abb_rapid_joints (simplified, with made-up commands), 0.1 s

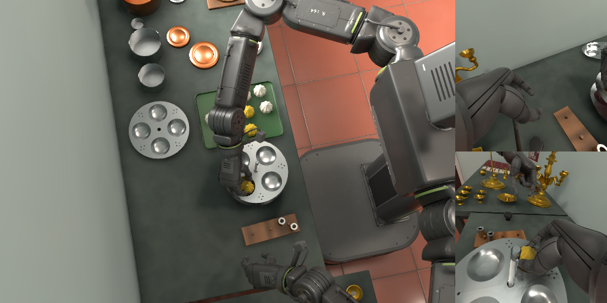R joints 90 38 -106 103 117 -33 -2, 451 4 94, -38 28 -88, 54 84 3, 14, tips 13 20 104, 13 57 106, 6 36 58, -8 35 51, -18 34 46. L joints 110 72 -122 129 57 -36 82, 469 187 131, 0 -47 -88, -100 0 0, 17, tips 13 -19 104, 13 -60 105, 5 -37 62, -9 -33 56, -18 -33 50. Torso joints 671. Base. Camera 553 270 1402, -5 -27 -96, -98 20 0
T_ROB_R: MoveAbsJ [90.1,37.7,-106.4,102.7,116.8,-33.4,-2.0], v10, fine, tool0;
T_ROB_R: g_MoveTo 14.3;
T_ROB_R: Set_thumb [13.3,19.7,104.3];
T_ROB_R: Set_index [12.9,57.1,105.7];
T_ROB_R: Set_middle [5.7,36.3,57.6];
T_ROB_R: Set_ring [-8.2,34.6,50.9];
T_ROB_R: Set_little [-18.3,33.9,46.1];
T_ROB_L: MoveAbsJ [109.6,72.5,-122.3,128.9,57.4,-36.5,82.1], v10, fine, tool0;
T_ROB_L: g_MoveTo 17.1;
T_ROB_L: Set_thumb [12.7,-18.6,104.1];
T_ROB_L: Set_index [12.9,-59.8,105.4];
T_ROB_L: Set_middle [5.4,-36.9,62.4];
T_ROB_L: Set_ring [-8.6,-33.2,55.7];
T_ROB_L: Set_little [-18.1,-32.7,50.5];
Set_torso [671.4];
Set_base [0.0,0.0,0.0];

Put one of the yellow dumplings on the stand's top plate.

T_ROB_R: MoveAbsJ [89.1,37.1,-105.1,101.9,118.1,-35.4,-5.0], v60, fine, tool0;
T_ROB_R: g_MoveTo 0.4;
T_ROB_R: Set_thumb [13.1,23.9,103.4];
T_ROB_R: Set_index [13.5,52.3,104.8];
T_ROB_R: Set_middle [5.6,36.3,57.6];
T_ROB_R: Set_ring [-8.3,34.7,50.8];
T_ROB_R: Set_little [-18.1,33.9,46.0];
T_ROB_L: g_MoveTo 17.3;
T_ROB_L: Set_thumb [12.5,-18.3,104.0];
T_ROB_L: Set_index [12.9,-60.0,105.4];
T_ROB_L: Set_middle [5.4,-37.0,61.9];
T_ROB_L: Set_ring [-8.6,-33.2,55.6];
T_ROB_L: Set_little [-17.4,-33.0,49.9];
Set_base [0.0,-0.1,0.0];
